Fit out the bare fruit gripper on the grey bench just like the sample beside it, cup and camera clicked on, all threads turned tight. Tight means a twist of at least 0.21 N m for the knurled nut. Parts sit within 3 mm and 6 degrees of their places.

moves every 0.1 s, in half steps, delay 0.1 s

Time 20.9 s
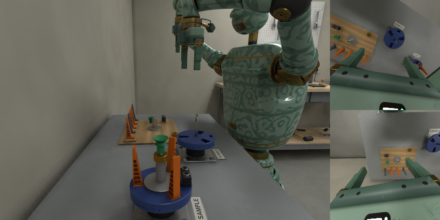C514 R519489509500600499525499403110e530461576 L520507428500600500524500403110e572465378

hold
B501502506
B503508520
R501498497 L501500497 B505514538
B506519552
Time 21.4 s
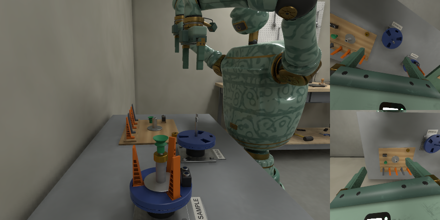C514 R518489501500600499530499405110e525461568 L524507420500600500530500405110e578465372

B507522557
B507520553
B505515541
B503508523
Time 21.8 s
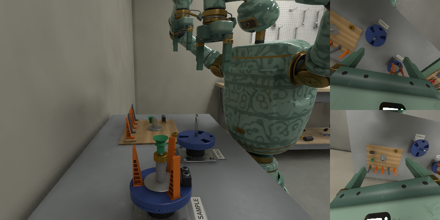C514 R517489476500600500544500410110e515461544 L535507397500600501543501410110e595465359

hold
hold
hold
R503500498
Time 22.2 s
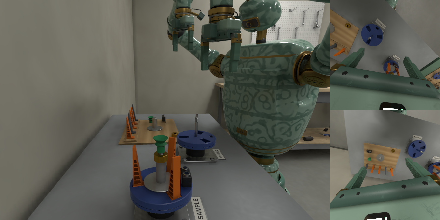C514 R517489475500600499545499411110e514461542 L536507396500600500545500411110e597465358

hold
hold
hold
hold
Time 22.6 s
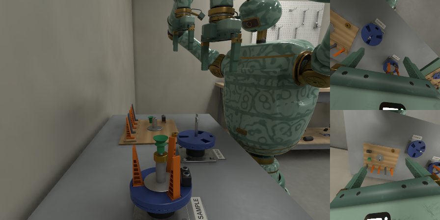C514 R517489475500600499545499411110e514461542 L536507395500600500545500411110e597465358

hold
R499512505500502500460 L501500486500496500500
R492530514500504500460 L501500467500490500500
R486554523500508500460 L501498441500484500500
R481572530500512500484 L502498419500478500500
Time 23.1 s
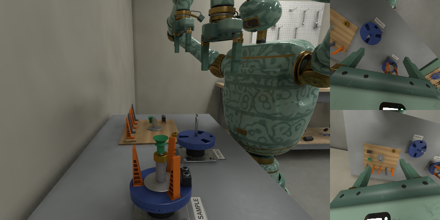C514 R516493477500600499543499410057e512465545 L536507391500600501549501413110e600466356

R478586537500514500500 L506500403500474500500
R477594540500514500500 L509500396500472500500
R477596542500514500500 L513498394497472499500
R476594541500514500500 L516498395497472499500
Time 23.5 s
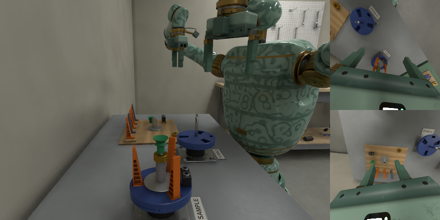C514 R511512484500600499534499406054e509478556 L537507370500600501564501423110e606469351

R476596541500514500500 L518498398498474501500
R476596541500514500500 L521500403500476500500
R476596541500514500500 L520500418499478498500
R476594541500514500500 L517498436497482499500
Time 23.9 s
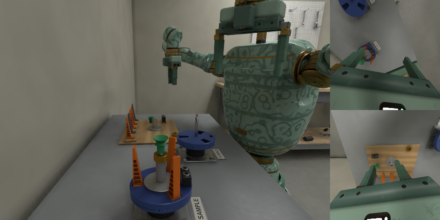C514 R505535494500600499523499403054e510491565 L541507348500600501579501438110e611471348

R476596541501514502500 L512498458498488501500
R476594541501514502500 L508498474498494501500
R476590538500514500500
R479582534500514500500
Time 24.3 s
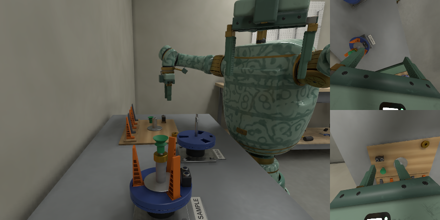C514 R500553501500600500514500401054e514500573 L543507341500600501582501443110e613472347

R485570525500510500500
R493556516499506503500
R497538507499504503500
R499522503
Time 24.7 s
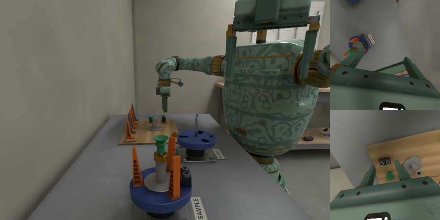C514 R497567506500600500507500400054e516505575 L543507341500600500582500443110e613472347

R500510500
hold
hold
hold
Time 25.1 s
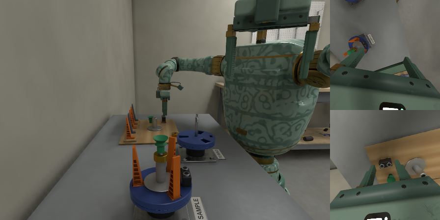C514 R497569506500600500507500400054e516505575 L543507341500600500582500443110e612472347

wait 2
R496508500
R490518499500502500500
R493528500
R496530500
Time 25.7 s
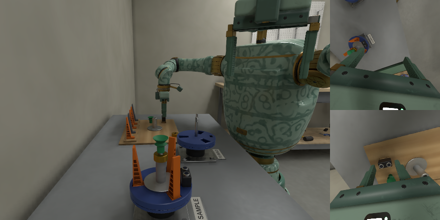C514 R496572506500600500506500400054e515506574 L543507341500600500582500443110e612472347

R500524500 L502498499
R501514502
hold
hold
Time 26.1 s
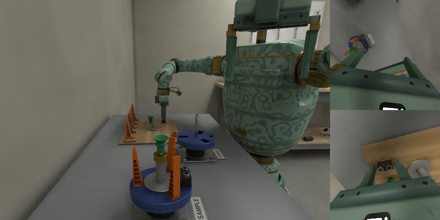C514 R496576506500600500506500400054e515507574 L543507341500600500582500443110e612472347

hold
R500500500500500500460
R500500500500500500460
R502500499500500500460
R502498499500500500490
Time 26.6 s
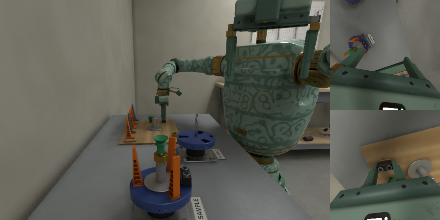C514 R496576506500600500506500400039e515507574 L543507341500600500582500443110e612472347

R500498500500500500490
R500498500500500500490
hold
hold
hold
R501500502
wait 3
R500484500
